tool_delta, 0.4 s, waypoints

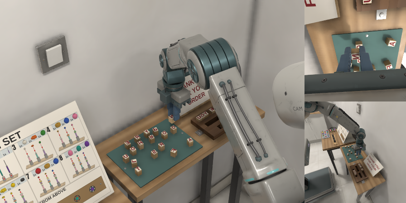R 42 988 1100, 1 100 -1, 63 -1 -77, 16. Base. Camera 1056, -2 64 76, 100 3 0

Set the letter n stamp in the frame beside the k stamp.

R639522501500500500484 B500500500
